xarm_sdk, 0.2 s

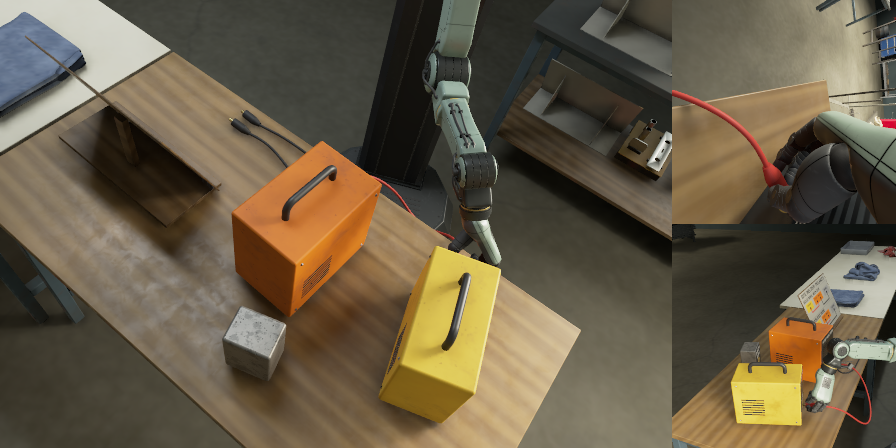R 670 164 64, 48 -34 -81, 10 94 -34, 14, tips 21 41 148, 31 76 150, 8 72 149, -14 51 68. Base. Camera 1332 -82 1118, -56 -3 -83, -23 97 12
arm.set_servo_cartesian([669.5, 164.0, 63.5, -157.3, 29.1, -174.4])
arm.set_gripper_position(105)
arm.move_thumb(21.3, 40.7, 148.3)
arm.move_index(31.2, 75.6, 150.3)
arm.move_middle(7.5, 72.4, 149.5)
arm.move_ring(-13.7, 51.4, 67.9)
base.move(0.0, 0.0, 0.0)

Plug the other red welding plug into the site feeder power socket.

arm.set_servo_cartesian([674.0, 162.9, 63.8, -157.3, 29.5, -174.4])
arm.set_gripper_position(0)
arm.move_thumb(23.2, 69.1, 137.4)
arm.move_index(28.4, 59.4, 145.0)
arm.move_middle(6.9, 58.7, 143.3)
arm.move_ring(-13.7, 51.4, 68.3)
base.move(0.1, 0.0, 0.0)
